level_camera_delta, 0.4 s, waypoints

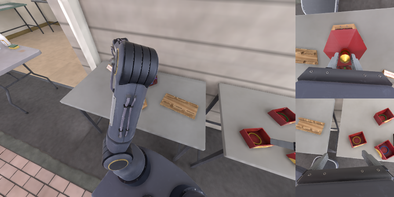R 513 396 110, 8 87 50, 99 0 -16, 110. L -124 464 510, 0 100 0, -88 0 47, 39. Camera 674, 0 78 63, 100 0 0

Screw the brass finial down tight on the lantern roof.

R500500500500500500500 L499500500500475500464
